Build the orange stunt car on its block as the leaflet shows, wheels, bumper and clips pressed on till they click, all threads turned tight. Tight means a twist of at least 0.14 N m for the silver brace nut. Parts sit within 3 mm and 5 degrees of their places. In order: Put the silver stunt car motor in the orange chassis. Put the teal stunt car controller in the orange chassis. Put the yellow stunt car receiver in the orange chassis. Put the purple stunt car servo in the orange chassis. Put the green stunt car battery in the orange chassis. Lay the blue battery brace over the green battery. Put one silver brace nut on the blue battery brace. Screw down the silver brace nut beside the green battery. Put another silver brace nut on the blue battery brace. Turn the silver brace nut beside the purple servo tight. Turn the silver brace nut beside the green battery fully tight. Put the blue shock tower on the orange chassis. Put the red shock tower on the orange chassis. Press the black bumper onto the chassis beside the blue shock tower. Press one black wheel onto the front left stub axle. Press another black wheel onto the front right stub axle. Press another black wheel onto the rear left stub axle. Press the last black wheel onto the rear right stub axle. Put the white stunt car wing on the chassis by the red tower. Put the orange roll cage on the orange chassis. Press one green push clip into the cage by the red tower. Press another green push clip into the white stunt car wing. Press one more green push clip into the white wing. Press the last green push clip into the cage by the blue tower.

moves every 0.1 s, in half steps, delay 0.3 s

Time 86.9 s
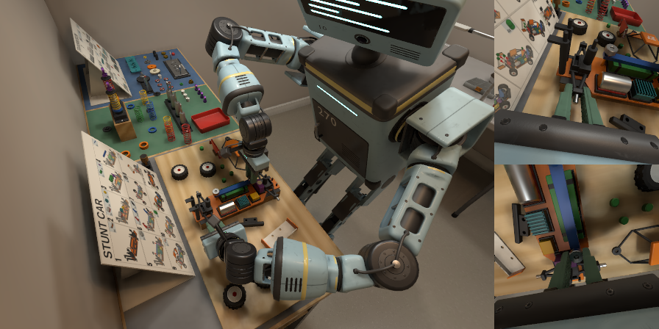C547 R507667391501600501451500587021e482582457 L477678355461553575588499547016e575636308

R499500498501610502500
R499500498500592500500
R500500500500566500512
R500500500500534500500
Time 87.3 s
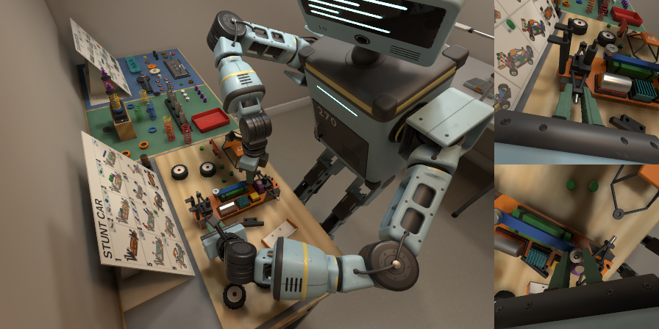C547 R507667391500600501545499589021e484577456 L477678355461553575588499547016e575636308

R500500500500510500500
hold
R500500500500496500500
R500494500500480500500
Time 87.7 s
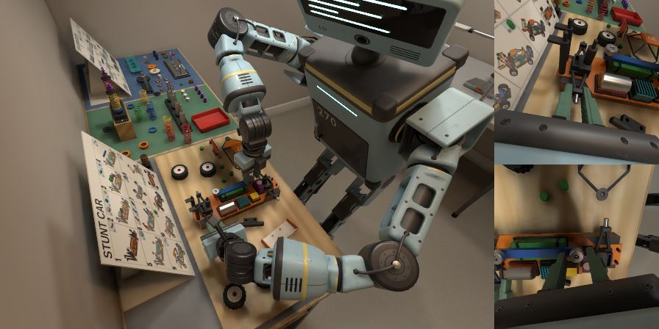C547 R507667391500600501577499564033e485575455 L477678355461553575588499547016e575636308

R500490500500460500500
R500492500500428500500
R501498502500400500500e494510506
R499500503500390500500
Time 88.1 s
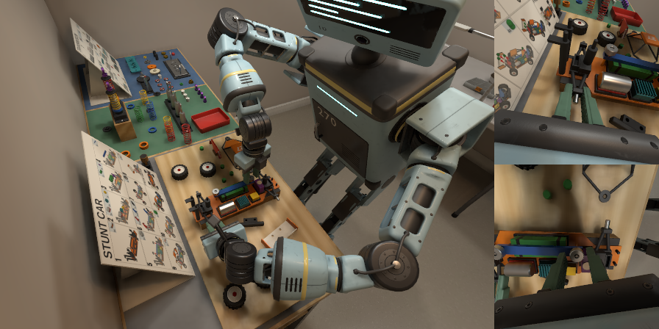C547 R507666391500600501570499572033e485575455 L477678355461553575588499547016e575636308

R500500500500386500500
R500500500500386500500
R500500500500386500500
R500500500500386500500
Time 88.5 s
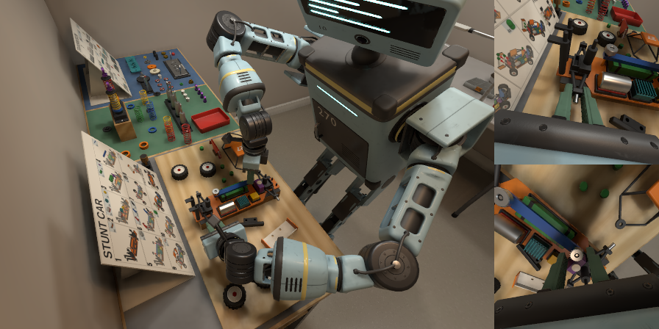C547 R506665391500600500503500600033e483577457 L477678355461553575588499547016e575636308

R500502500502386499500e495514503
R500500500502386499500
R500500500500388500500
R500500500500386500500
